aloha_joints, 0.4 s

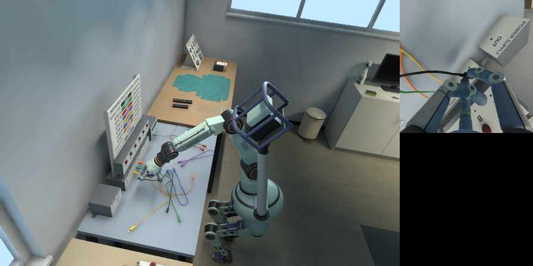R joints -24 12 97 -23 26 31, 571 223 122, 55 14 -82, 82 11 56, 18, tips 0 27 105, 12 3 144, -11 3 144. Torso joints 104. Base. Camera 212 1174 1236, 6 -79 -61, -98 -16 10
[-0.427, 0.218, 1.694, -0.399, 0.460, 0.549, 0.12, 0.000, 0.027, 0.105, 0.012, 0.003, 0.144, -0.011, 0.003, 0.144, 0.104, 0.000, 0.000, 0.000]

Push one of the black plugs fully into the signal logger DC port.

[-0.430, 0.438, 1.535, -0.613, 0.523, 0.844, 0.02, 0.000, 0.027, 0.105, 0.000, 0.002, 0.139, 0.001, 0.001, 0.138, 0.104, 0.000, 0.000, 0.000]
